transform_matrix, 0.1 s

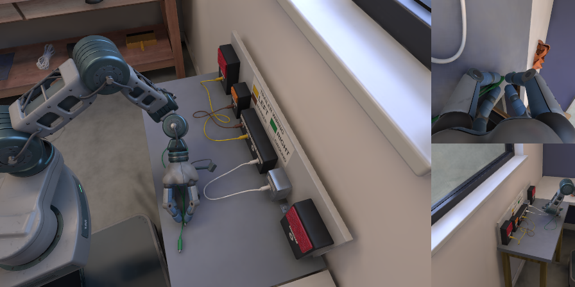R 415 -72 826, -27 -78 -56, -80 -14 58, 19, tips 0 -20 157, 19 0 157, 0 18 157, -21 0 157. Base. Camera 410 -312 1556, 23 49 -84, 91 -41 0
matrix: 0.539 -0.798 -0.269 0.415 -0.604 -0.144 -0.784 -0.072 0.587 0.585 -0.560 0.826; gripper: 0.019; thumb: 0.000 -0.020 0.157; index: 0.019 0.000 0.157; middle: 0.000 0.018 0.157; ring: -0.021 0.000 0.157
base: 0.000 0.000 0.000

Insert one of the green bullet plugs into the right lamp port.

matrix: 0.549 -0.796 -0.256 0.415 -0.596 -0.159 -0.787 -0.072 0.586 0.585 -0.561 0.824; gripper: 0.012; thumb: 0.000 -0.015 0.155; index: 0.015 0.000 0.155; middle: 0.000 0.013 0.154; ring: -0.014 0.000 0.155
